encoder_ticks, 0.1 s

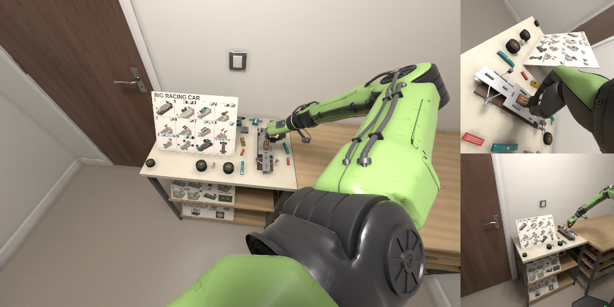R joints -51 99 82 18 54, 420 -546 133, 20 -28 -94, 74 67 -4, 13, tips 15 26 124, 15 63 125, 7 45 63, -10 42 56. Torso joints 779. Base. Head -38 52. Camera 109 -46 727, 49 -38 -79, -61 -79 0
1472,3176,2983,2257,2658,13,15,26,124,15,63,125,7,45,63,-10,42,56,779,0,0,2048,1617,2640

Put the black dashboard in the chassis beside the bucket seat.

1475,3181,3006,2278,2682,0,17,47,118,18,45,119,7,45,63,-10,42,57,779,0,0,2048,1617,2640
